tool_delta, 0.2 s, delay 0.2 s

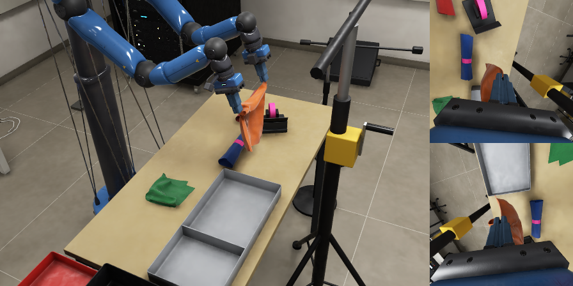R 30 832 1287, 29 95 -15, -83 32 45, 3. L 139 832 1496, 28 95 -15, 84 -32 -44, 2. Base. Camera 1165, -4 60 80, 100 6 0

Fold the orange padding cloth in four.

R500498494500500499502 L500502494500500500498 B500500500
